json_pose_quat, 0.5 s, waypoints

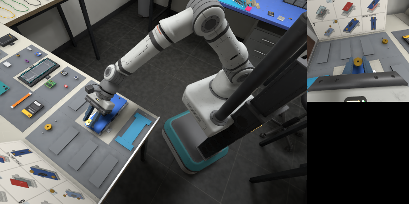R 136 722 72, -32 72 -61, 91 41 0, 27. Base. Camera -217 654 700, 44 -30 -85, -46 -88 7
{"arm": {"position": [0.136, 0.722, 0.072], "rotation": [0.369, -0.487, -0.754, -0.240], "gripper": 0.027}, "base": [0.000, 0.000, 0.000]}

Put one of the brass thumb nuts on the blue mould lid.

{"arm": {"position": [0.131, 0.717, 0.063], "rotation": [0.369, -0.487, -0.755, -0.238], "gripper": 0.019}}
